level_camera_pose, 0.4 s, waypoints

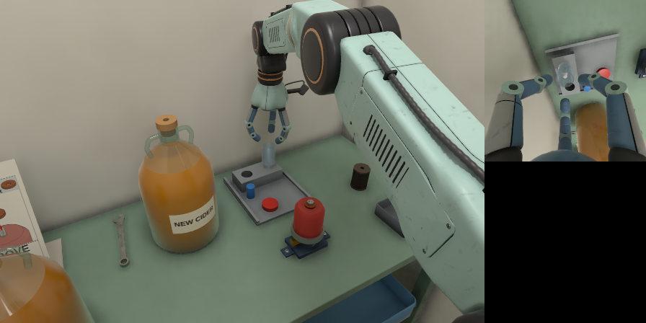R 55 472 777, -1 100 0, -26 0 -97, 47, tips 0 -31 147, 27 16 146, -27 15 147. Base. Camera 622, -2 58 81, 100 3 0
R514618444499600500474500403047t500500500i500500500m500500500 B500500500

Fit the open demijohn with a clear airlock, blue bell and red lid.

R514635444499600501474500403048m499501500
